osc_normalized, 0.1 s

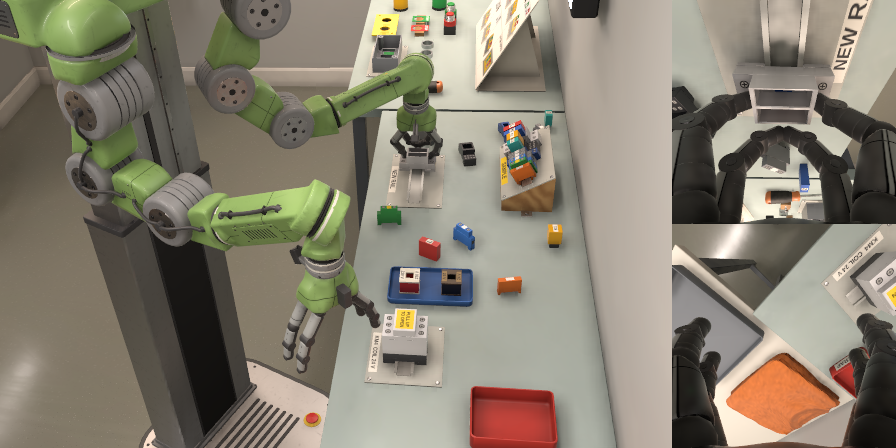R 486 -206 193, 0 0 -100, 35 94 0, 126, tips 18 -74 147, 18 74 147, -18 74 147, -18 -74 147. L 245 541 47, -11 25 -96, -91 -41 0, 45, tips 18 29 145, 18 -32 146, -18 -5 146, -18 4 146. Base. Camera 1037 -947 1142, -46 64 -62, 84 53 -7

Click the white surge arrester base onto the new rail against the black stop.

[0.000, 0.000, 0.000, 0.000, 0.000, 0.000, -1.00, 0.000, 0.000, 0.000, 0.000, 0.000, 0.000, 0.000, 0.000, 0.000, 0.000, 0.000, 0.000, 0.000, 0.000, 0.000, 0.000, 0.000, 0.000, -0.12, 0.000, 0.107, 0.006, 0.000, -0.122, 0.025, 0.000, 0.000, 0.000, 0.000, 0.000, 0.000, 0.000, 0.000, 0.000]
